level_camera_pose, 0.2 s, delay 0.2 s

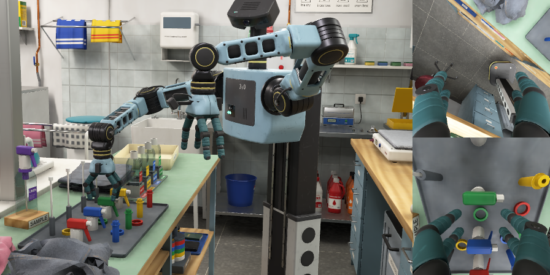R -345 503 1768, 1 100 1, 99 -1 -16, 65, tips 19 -41 131, 19 41 131, -19 41 131, -19 -41 131. L -6 237 1262, 0 100 0, -44 0 90, 112, tips 19 66 131, 19 -66 131, -19 -66 131, -19 66 131. Base. Camera 599, 0 16 99, 100 -2 0
R414626692501600501599499484065t500500500i500500500m500500500r500500500 L499559565500600500456500590112t500500500i500500500m500500500r500500500 B500500500

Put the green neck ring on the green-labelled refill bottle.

R413639686500600500599500485065
